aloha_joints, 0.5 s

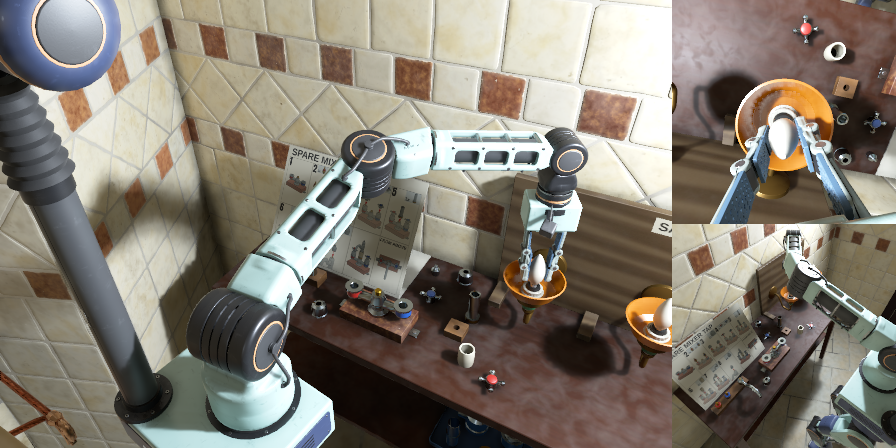R joints -11 74 -77 63 -110 -86 97, 627 -213 210, -1 0 -100, -55 84 0, 33. Torso joints 412. Camera -255 -458 991, 59 53 -61, 64 -77 -6
[-0.193, 1.299, -1.339, 1.104, -1.928, -1.498, 1.695, 0.24, 0.412]

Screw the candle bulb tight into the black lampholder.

[-0.202, 1.351, -1.428, 1.100, -1.843, -1.551, 2.738, 0.20, 0.411]
